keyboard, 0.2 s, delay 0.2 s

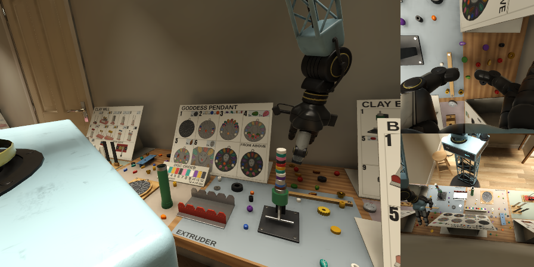R 287 251 556, -13 98 16, 49 -8 87, 27, tips 0 -27 158, 30 125 157, 0 24 160, -30 125 157. Camera 1141, -2 26 97, 100 8 0

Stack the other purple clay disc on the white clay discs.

> a3 f22 w24 i1 j1
